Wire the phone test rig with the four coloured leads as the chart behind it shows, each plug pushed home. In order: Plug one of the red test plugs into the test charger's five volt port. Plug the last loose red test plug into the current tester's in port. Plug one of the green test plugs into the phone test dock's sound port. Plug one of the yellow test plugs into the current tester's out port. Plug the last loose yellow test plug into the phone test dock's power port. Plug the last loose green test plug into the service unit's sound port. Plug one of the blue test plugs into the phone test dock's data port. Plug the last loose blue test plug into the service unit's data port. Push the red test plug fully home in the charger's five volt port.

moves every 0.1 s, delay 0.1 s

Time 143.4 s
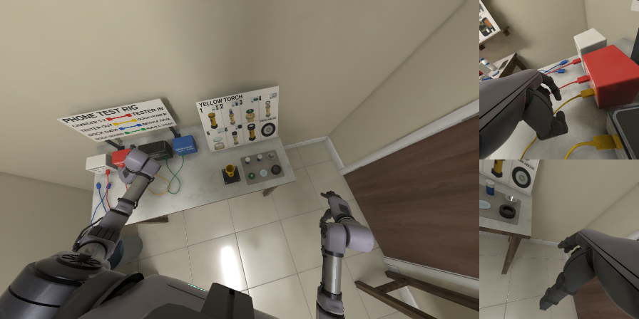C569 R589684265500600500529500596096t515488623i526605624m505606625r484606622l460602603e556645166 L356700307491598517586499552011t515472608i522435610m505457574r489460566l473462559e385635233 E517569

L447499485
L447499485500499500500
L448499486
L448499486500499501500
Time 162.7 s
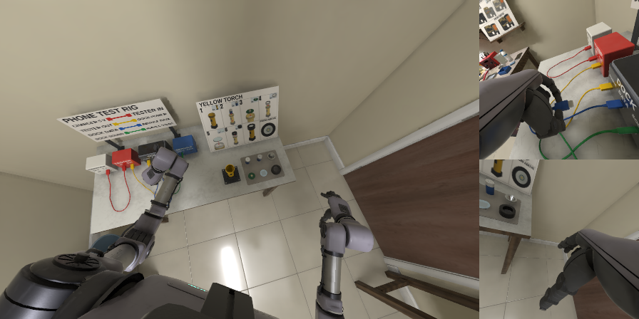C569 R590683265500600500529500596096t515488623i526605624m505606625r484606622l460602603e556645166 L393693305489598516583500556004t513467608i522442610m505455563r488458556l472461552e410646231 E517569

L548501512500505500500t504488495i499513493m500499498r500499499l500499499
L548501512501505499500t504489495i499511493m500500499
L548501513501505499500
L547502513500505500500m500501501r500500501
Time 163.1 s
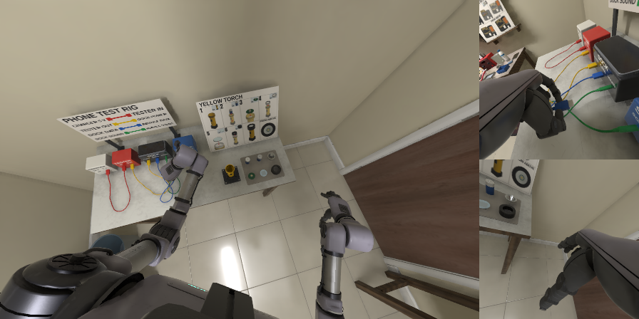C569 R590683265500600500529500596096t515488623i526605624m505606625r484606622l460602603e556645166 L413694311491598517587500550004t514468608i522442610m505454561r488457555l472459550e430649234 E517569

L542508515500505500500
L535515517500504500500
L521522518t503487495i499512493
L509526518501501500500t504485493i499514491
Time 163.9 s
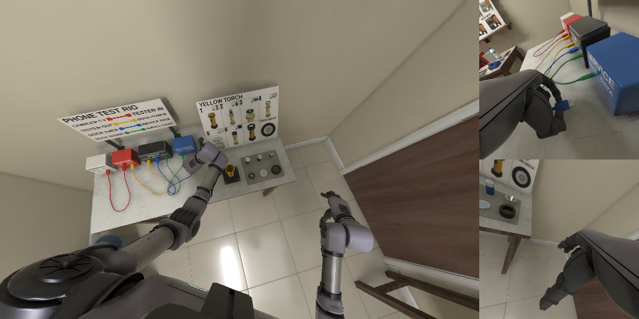C569 R590683265500600500529500596096t515488623i526605624m505606625r484606622l460602603e556645166 L431708324491598517590500544004t514467608i522442610m505455562r488457556l472459550e448645247 E517569

Lt505478488i499520485
Lt504483491i499517489m500499499r500500499
Lt503488494i499513492l500500499
Lt503489495i499511493
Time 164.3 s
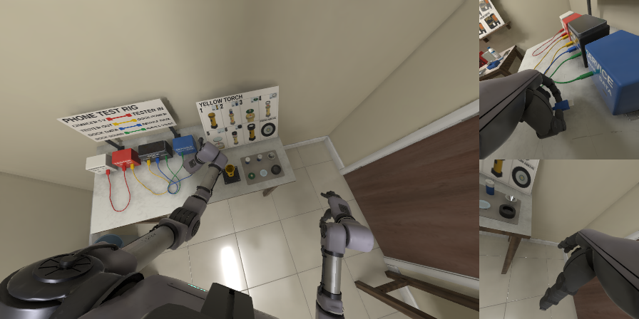C569 R590683265500600500529500596096t515488623i526605624m505606625r484606622l460602603e556645166 L431709324492598518590500544004t514467608i522442610m505455562r488457555l472459550e448645248 E517569

Ll500500501
Lm500500501l500500501
hold
hold
L498499509
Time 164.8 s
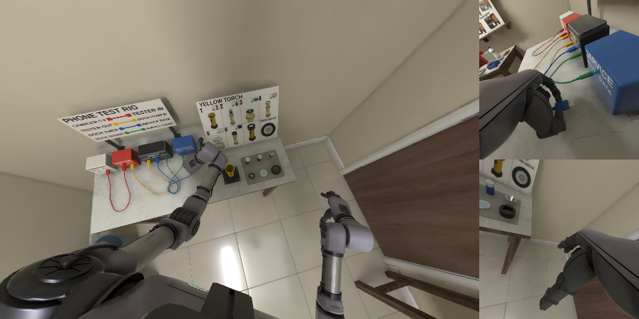C569 R590683265500600500529500596096t515488623i526605624m505606625r484606622l460602603e556645166 L431709324492598518590500544004t514467608i522442610m505454562r488457555l472459551e448645248 E517569

L495499517499499500500
L494498523
L495499523499499500500
L495499518
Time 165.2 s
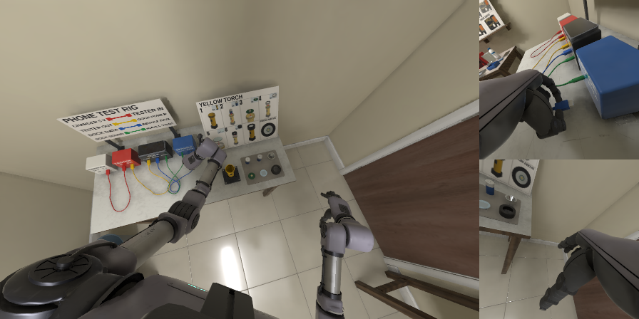C569 R590683265500600500529500596096t515488623i526605624m505606625r484606622l460602603e556645166 L429708331491598517589500545004t514467608i522442610m505454562r488457555l472459551e447642258 E517569

L496499513499500500500
Lr500500501
hold
hold
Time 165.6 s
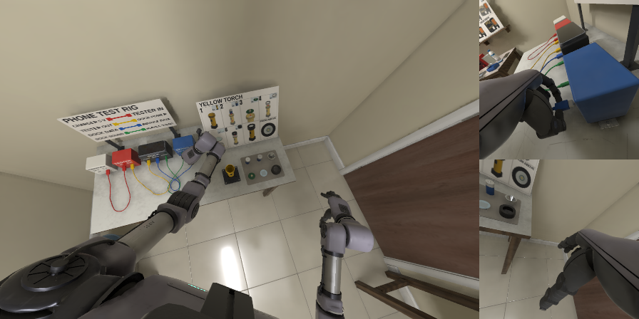C569 R590683265500600500529500596096t515488623i526605624m505606625r484606622l460602603e556645166 L428708335491598515589501545004t514467608i522442610m505454562r488457555l472459551e447640262 E517569

hold
L500500501
hold
hold
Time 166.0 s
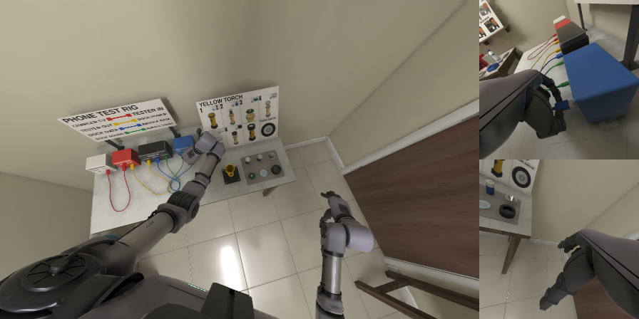C569 R590683265500600500529500596096t515488623i526605624m505606625r484606622l460602603e556645166 L428708335491598516589501545004t514467608i522442610m505454562r488457556l472459551e447640262 E517569

hold
L500500502
L499500505
L498500506
L498500505
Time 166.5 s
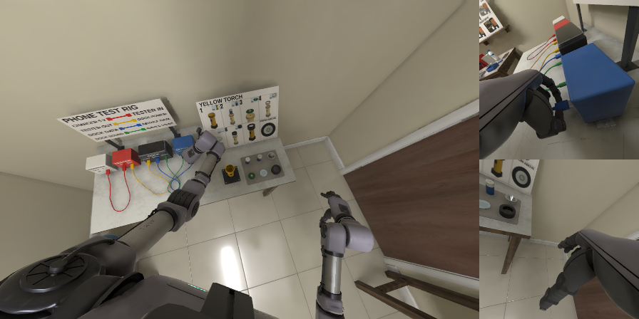C569 R590683265500600500529500596096t515488623i526605624m505606625r484606622l460602603e556645166 L427708337491598516589501545004t514467608i522442610m505454562r488457556l472459551e447639263 E517569

L499500504
L500499504
L500499504
Lt503488495i499513493m500501500
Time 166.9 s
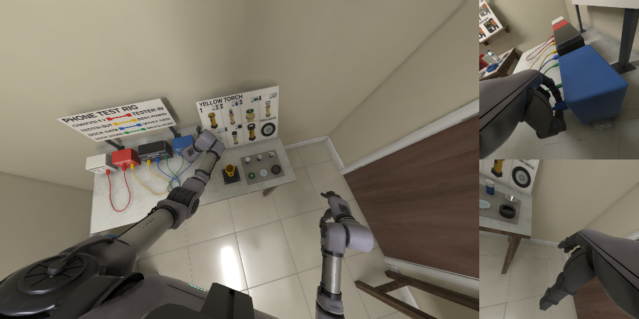C569 R590683265500600500529500596096t515488623i526605624m505606625r484606622l460602603e556645166 L427708338491598515589501545004t514467608i522442610m505454562r488457556l472459551e447638265 E517569

Lt504485493i499515491
Lt504483491i499517489
Lt505481490i499519487
Lt505479489i498520486
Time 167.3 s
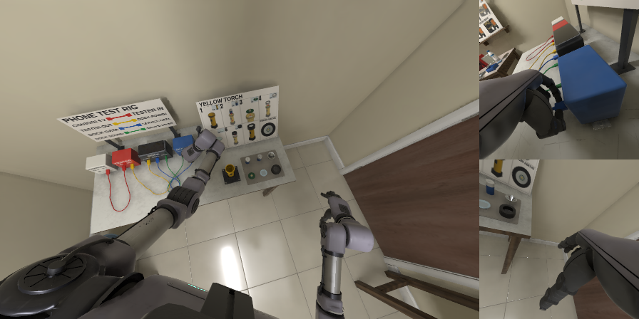C568 R597687267500600500530500595096t515488623i526605624m505606625r484606622l460602603e563648168 L435712341491598515589501545004t514467608i522442610m505455562r488457556l472459551e455641268 E517569

Lt505477487i498522484
Lt506477487
L500500501
L500500501
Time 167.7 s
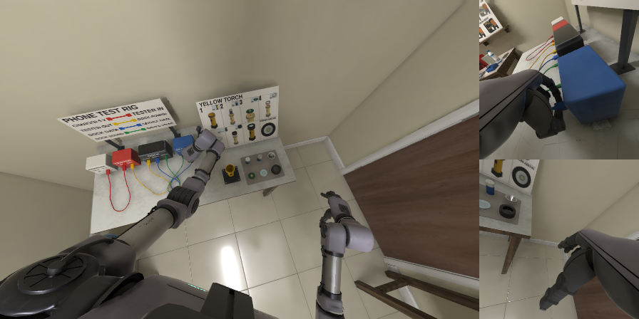C569 R590683265500600500529500596096t515488623i526605624m505606625r484606622l460602603e556645166 L427708338491598515589501545003t513467608i522442610m505455562r488457556l472459551e447638265 E517569

hold
hold
hold
hold
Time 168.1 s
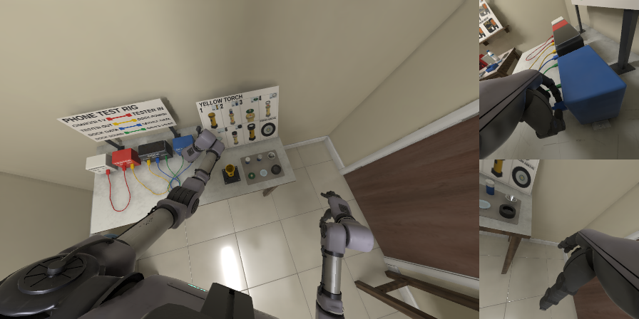C569 R590683265500600500529500596096t515488623i526605624m505606625r484606622l460602603e556645166 L427708338491598516589501545003t513466608i522442610m505455562r488457556l472459551e447638265 E517569

L500499504500499500500
L501498507500498500500
L501497510
L500497512501499500500
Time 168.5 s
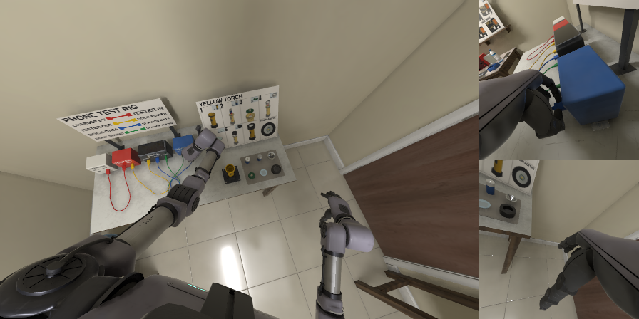C569 R595688271500600500528500596096t515488623i526605624m505606625r484606622l460602603e564649171 L432712343490598515588501548002t513466608i522442610m505455562r488457556l472459551e453641271 E517569

L501497513501498500500
L502496514501498500500
L503496512
L502496511501500499500
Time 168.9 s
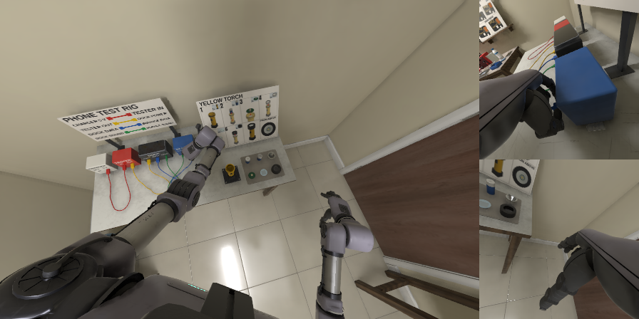C569 R595688270500600500528500596096t515488623i526605624m505606625r484606622l460602603e564649172 L432712344490598514586502551002t512465607i522441610m505455562r488457556l472459551e454638275 E517569

L501496511
L500496511501502500500
hold
L500496510
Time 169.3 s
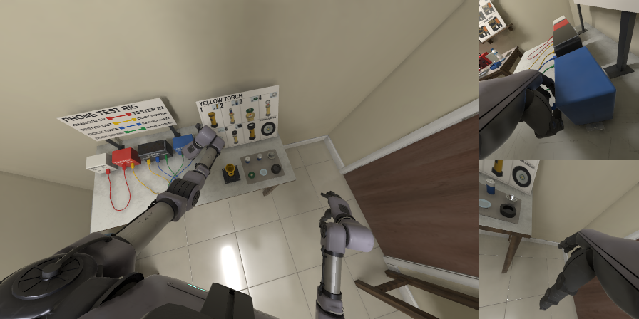C569 R596688270500600500528500596096t515488623i526605624m505606625r484606622l460602603e564649172 L431712345490598514587502550002t511465607i522441610m505455562r488457556l472459551e454638275 E517569

hold
hold
L500497506
L501497502501502500500
L501498500500503500500
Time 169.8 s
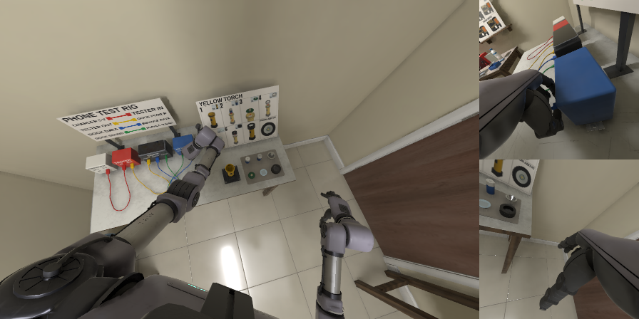C569 R595688271500600500528500596096t515488623i526605624m505606625r484606622l460602603e564649172 L431712345490598515587501549002t511465608i522441611m505455562r488457556l472459551e453639274 E517569

L501500498500503500500
L501500498
hold
Lt505480488i498521485
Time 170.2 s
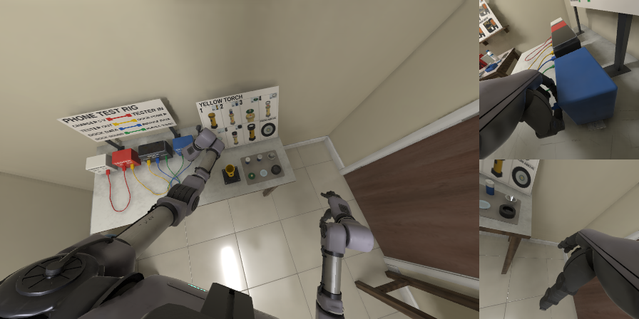C569 R590683265500600500529500596096t515488623i526605624m505606625r484606622l460602603e556645166 L427708340491598516589501545003t513466608i522441611m505455562r488457556l472459551e447637267 E517569

Lt506478487i498523483
Lt505483491i499518488
L500501499t502494498i500507497
L500501500t500501500i500500501
Li500499500
Lt500501500
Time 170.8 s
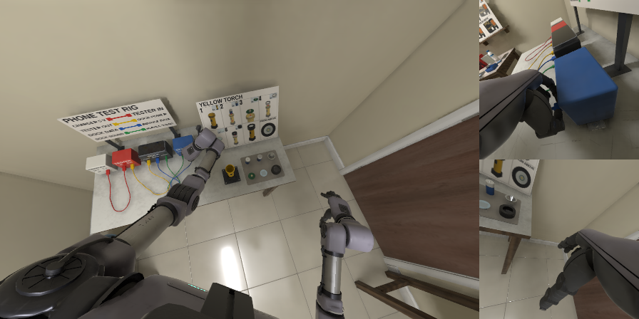C569 R590683265500600500529500596096t515488623i526605624m505606625r484606622l460602603e556645166 L427708340491598516589501545004t512466608i522441611m505455562r488457556l472459551e447637267 E517569

Li500499499
Lt500503499i500497499
Lt502506500i501494499m500501503r500501503l500501502
L500498499t503505500i501495499m500501506r500503506l501502505
L501492496t502502500i500498499m500500507r500503507l501503505
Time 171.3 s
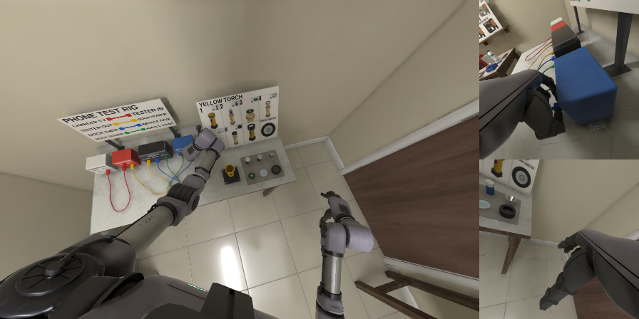C569 R590683265500600500529500596096t515488623i526605624m505606625r484606622l460602603e556645166 L427708340491598516589501545011t513471608i522435610m505456564r488457557l472460552e447637267 E517569

L502486491t502500500i500501500m500500506r500502506l500502506
L505485482t501499500m500500506r500500504
L507488474i500501500r500500503l500500503
L506492474
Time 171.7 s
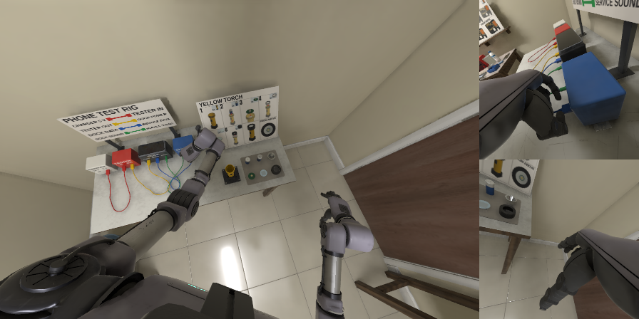C569 R590683265500600500529500596096t515488623i526605624m505606625r484606622l460602603e556645166 L428703336491598516589501545012t515472608i523435610m505456571r489460564l473463558e447640261 E517569

L505495480m500500501
L502497490
hold
hold
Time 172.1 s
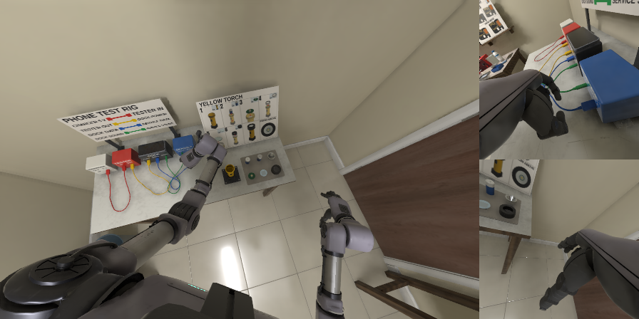C569 R590683265500600500529500596096t515488623i526605624m505606625r484606622l460602603e556645166 L430701328491598516589501545011t515472608i523435610m505456574r489460566l473463559e447644252 E517569

L501501500
hold
L500500500
hold
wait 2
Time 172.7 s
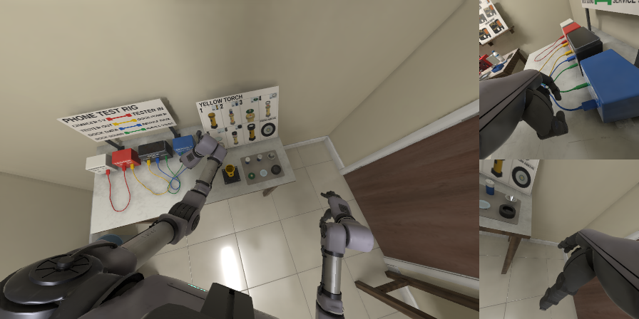C569 R590683265500600500529500596096t515488623i526605624m505606625r484606622l460602603e556645166 L430701328491598516589501545011t515472608i523435610m505456574r489460566l473463559e447644252 E517569

L487500497
L472500494
L458500492
L452499491
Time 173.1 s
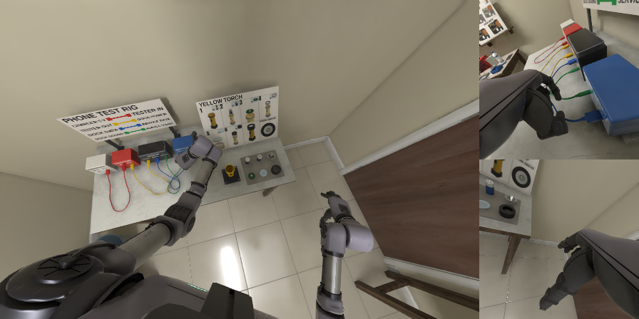C569 R589683265500600500529500596096t515488623i526605624m505606625r484606622l460602603e556645166 L422701326491598516589501545011t515472608i523435610m505456574r489460566l473463559e443645251 E517569

L449499491500500499500
L447500490
L446500489
L447499489501500500500
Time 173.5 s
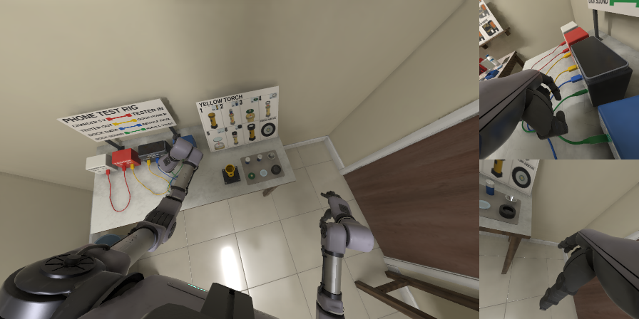C569 R590683265500600500529500596096t515488623i526605624m505606625r484606622l460602603e556645166 L397701322492598516589500545011t515472608i523435610m505456574r489460566l473463559e421647244 E517569

L448499490
L447499490
L448499490
L448499490
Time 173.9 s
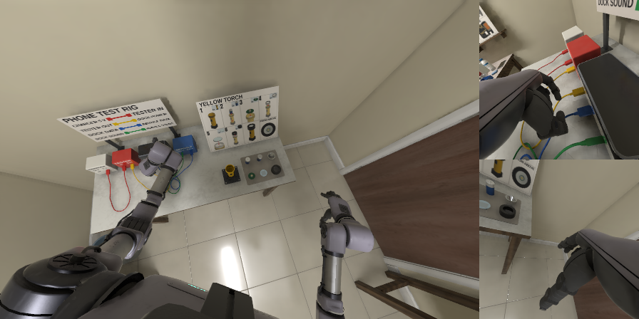C569 R590683265500600500529500596096t515488623i526605624m505606625r484606622l460602603e556645166 L378700318492598517589500545011t515472608i523435610m505456574r489460566l473463559e407644241 E517569

L448499490
L448499490
L448499490
L447499489501499500500
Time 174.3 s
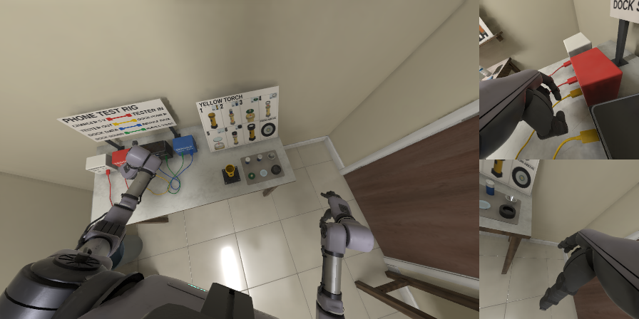C569 R590683265500600500529500596096t515488623i526605624m505606625r484606622l460602603e556645166 L356700313492598517589500545011t515472608i523435610m505456574r489460566l473463559e390637237 E517569

L448499489
L448499489
L448499490
L449500491
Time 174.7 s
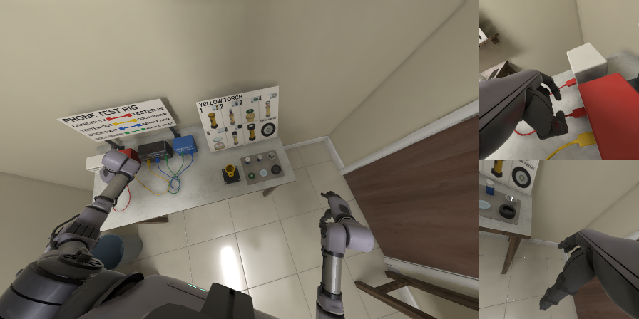C569 R590683265500600500529500596096t515488623i526605624m505606625r484606622l460602603e556645166 L334700309492598517589499546011t515472608i523435610m505456574r489460566l473463559e376627236 E517569

L457506498
L468513505
L484517508
L495517508
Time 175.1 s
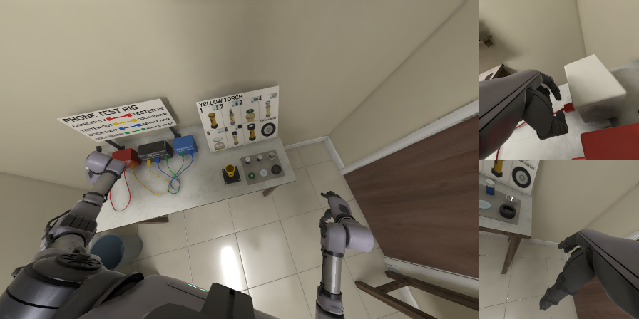C569 R596684263500600500529500596096t515488623i526605624m505606625r484606622l460602603e563645164 L323704305492598517588499547011t515472608i522435610m505456574r489460566l473463559e381624238 E517569

L500515505
L501512504
L501507502
hold
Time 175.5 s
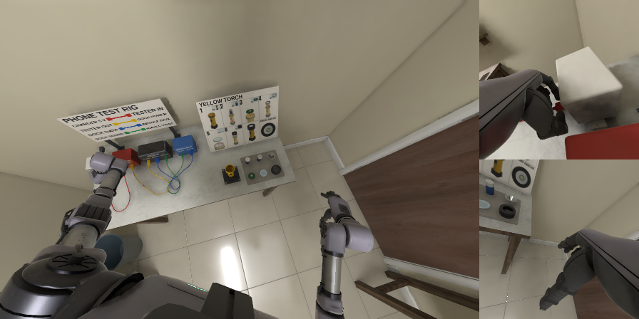C569 R590683265500600500529500596096t515488623i526605624m505606625r484606622l460602603e556645166 L316709311492598517589499546011t515472608i522435610m505456574r489460566l473463559e382627250 E517569

L501501500500500500500
hold
L501500500
hold
L501499500
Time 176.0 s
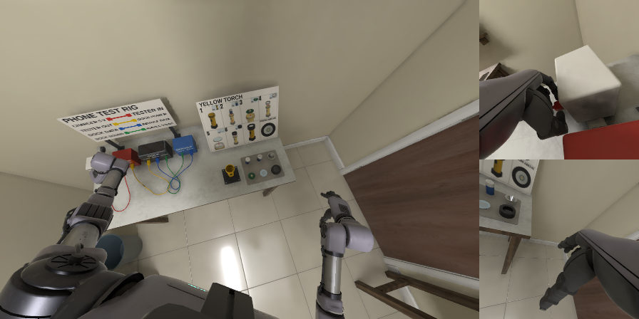C569 R590683265500600500529500596096t515488623i526605624m505606625r484606622l460602603e556645166 L316709311492598517589499546011t515472608i522435610m505456574r489460566l473463559e382628250 E517569

Lt500499500i500502500
Lt500496500i499505500
hold
Lt500496500i500500499
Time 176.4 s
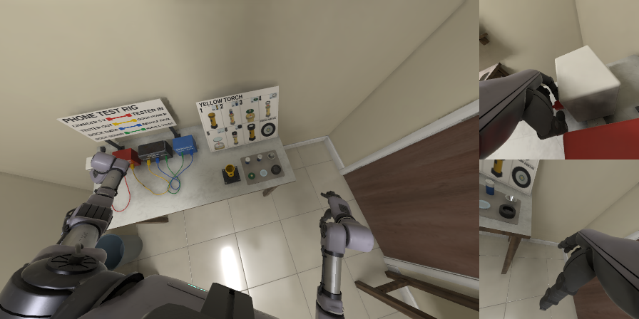C569 R590683265500600500529500596096t515488623i526605624m505606625r484606622l460602603e556645166 L316709311492598517589499546008t515470608i522438610m505456574r489460566l473463559e382628250 E517569

Li500499500
Lt500498500
Lt500497500
Lt500497500
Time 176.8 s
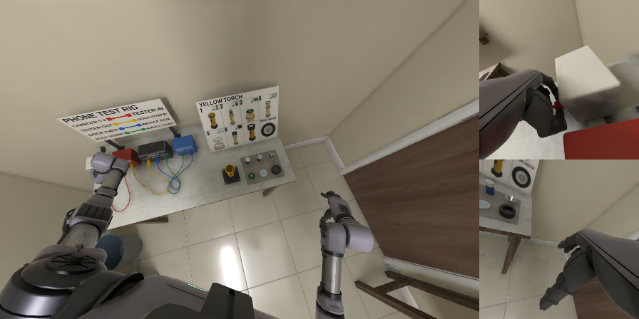C569 R590683265500600500529500596096t515488623i526605624m505606625r484606622l460602603e556645166 L316709311492598517589499546005t515466609i522437610m505456574r489460566l473463559e382628250 E517569

Lt501497498i500505498
Lt502489494i499513493m500500497r500500498l500500498
Lt503481489i498520487r500500497
Lt503479488i498520486m500500497l500500497
Li499521487m500500497r500500497
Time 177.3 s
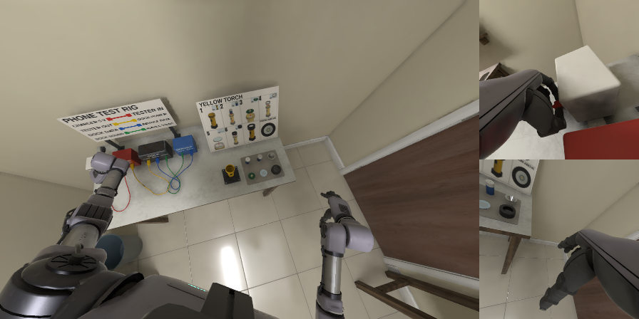C569 R590683265500600500529500596096t515488623i526605624m505606625r484606622l460602603e556645166 L316709311492598517589499546002t515464607i522439609m505456572r489460564l473462558e382628250 E517569

Lm500500497r500500497l500500498
L501500499m500500497l500500498
Lm500500497r500500497l500500498
hold
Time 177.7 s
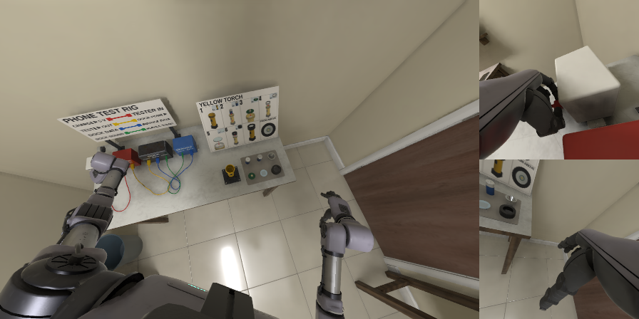C569 R596684263500600500529500596096t515488623i526605624m505606625r484606622l460602603e563645164 L322710307492598517588499547000t514463607i522439609m505456568r489460560l473462555e388628247 E517569

L503499500500499500500i498521486m500500497r500499497l500499498
L505498500
L505498501500499500500
L504499502m500499498r500499499l500499498
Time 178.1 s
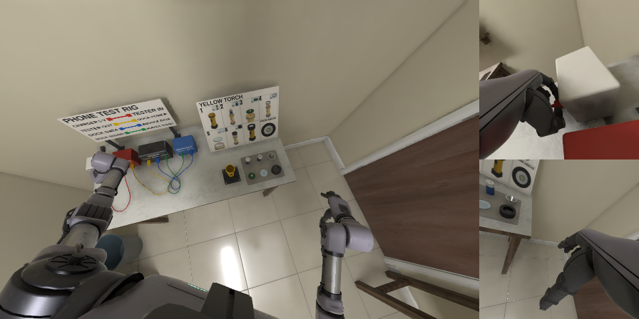C569 R596684263500600500529500596096t515488623i526605624m505606625r484606622l460602603e563645164 L323709307492598517588499548000t515463607i522439610m505456565r488459557l473462553e388628247 E517569

L503499505501499500500
L503498508501499500500
L503498511501499500500r500499499l500499499
L504498512501499500500
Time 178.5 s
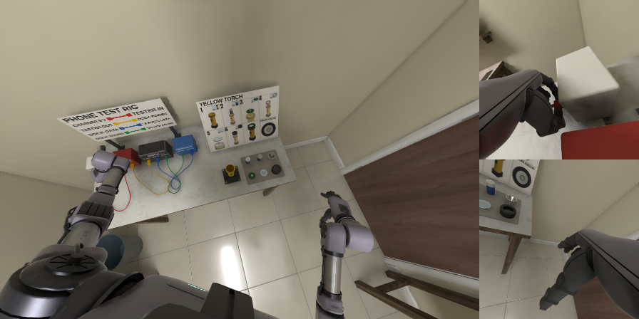C569 R595688271500600500528500596096t515488623i526605624m505606625r484606622l460602603e564649171 L322713313491598516586499550001t514463607i522439610m505455563r488458557l472461551e389632255 E517569

L504497512501499500500
Lt506483490i498522485
L502497511501502500500
L501497511501503500500
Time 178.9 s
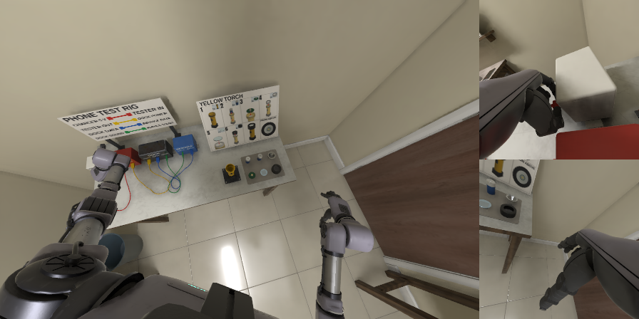C569 R595688270500600500528500596096t515488623i526605624m505606625r484606622l460602603e564649172 L322713314491598516585499553000t513462606i522438610m505455563r488457556l472460550e391631258 E517569

L501497511
hold
hold
L502497507501503500500
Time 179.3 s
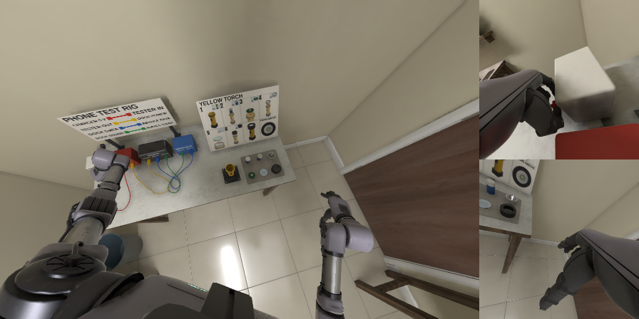C569 R595688270500600500528500596096t515488623i526605624m505606625r484606622l460602603e564649172 L322713314491598516586499552000t513462606i522438610m505455563r488457556l472460550e391631258 E517569

L503498503
L503499501501504500500
L502500500501504500500
L502500500
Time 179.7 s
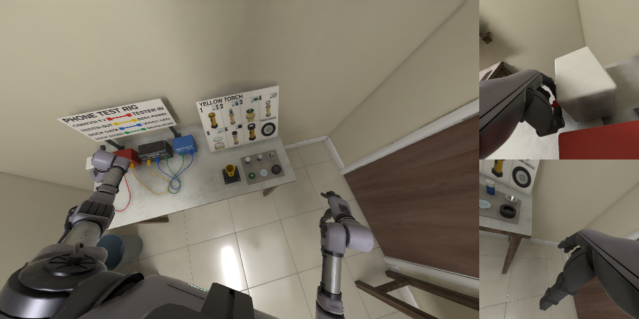C569 R596684263500600500529500596096t515488623i526605624m505606625r484606622l460602603e563645164 L323709308492598517587499548000t514462607i522438610m505455563r488457556l472460550e389628248 E517569

hold
hold
Lt503491496i499513493
Lt499500500i500501500
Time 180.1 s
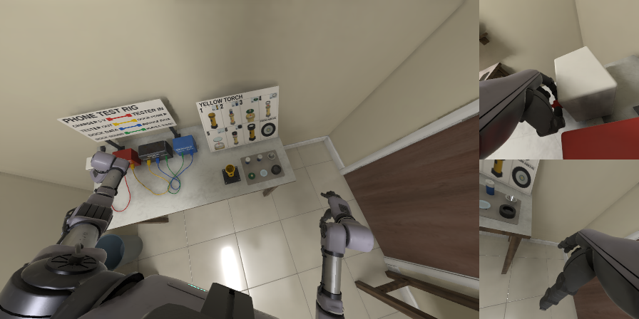C569 R596684263500600500529500596096t515488623i526605624m505606625r484606622l460602603e563645164 L323709308492598517588499547001t514462607i522438610m505455563r488457556l472460550e388628247 E517569

Lt500501500i500499500
hold
Lt500501499i500500499
hold
Lt500503500i500498499
hold
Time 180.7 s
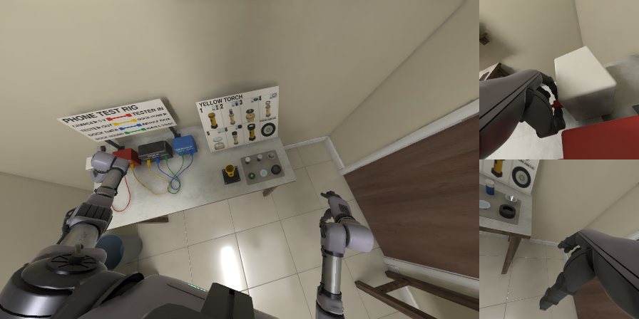C569 R590684265500600500529500596096t515488623i526605624m505606625r484606622l460602603e556645166 L317709312492598518589499546004t514465607i522435610m505455563r488457556l472460550e382628250 E517569

hold
hold
hold
Li500501500
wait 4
